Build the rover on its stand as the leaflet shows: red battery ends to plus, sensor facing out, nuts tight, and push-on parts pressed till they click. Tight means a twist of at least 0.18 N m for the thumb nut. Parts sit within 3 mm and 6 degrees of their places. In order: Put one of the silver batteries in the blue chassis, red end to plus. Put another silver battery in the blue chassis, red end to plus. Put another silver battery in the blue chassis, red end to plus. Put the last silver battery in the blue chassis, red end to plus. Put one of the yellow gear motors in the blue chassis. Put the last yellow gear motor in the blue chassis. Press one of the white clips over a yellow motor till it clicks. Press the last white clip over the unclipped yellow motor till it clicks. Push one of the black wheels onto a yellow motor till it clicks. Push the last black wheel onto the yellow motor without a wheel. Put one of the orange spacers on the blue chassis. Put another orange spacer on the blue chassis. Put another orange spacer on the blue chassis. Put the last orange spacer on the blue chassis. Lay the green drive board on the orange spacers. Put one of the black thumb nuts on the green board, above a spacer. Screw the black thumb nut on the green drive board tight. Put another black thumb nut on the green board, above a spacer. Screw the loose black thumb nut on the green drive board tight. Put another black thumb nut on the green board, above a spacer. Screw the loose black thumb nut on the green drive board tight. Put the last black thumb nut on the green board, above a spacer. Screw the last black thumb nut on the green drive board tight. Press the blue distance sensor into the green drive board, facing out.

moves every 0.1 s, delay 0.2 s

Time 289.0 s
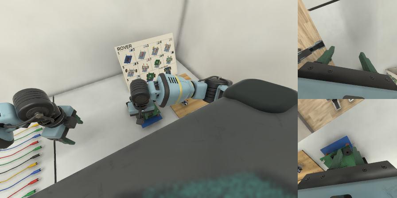C554 R495632315500600501405500469033e571585321 L425617289499600501502499600078e377550230

R500500500500443500500
R500500500499443500500
R500500501499444499500e499485507
R501499501500444499500
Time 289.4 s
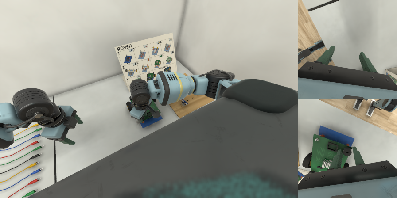C554 R495632315500600501461501408033e571580325 L425617289499600501502499600078e377550230

R500499501500444500500
R500500500500444500500
R500500500500443500500
R500500500500443500500
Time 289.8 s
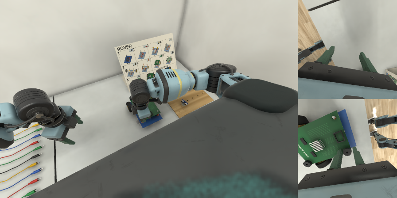C554 R495632316501600500544500410033e571574327 L425617289499600501502499600078e377551230

R500500500500444500500e498487506
R499500500499444500500
R499500500500444500500
R499499500500444500500
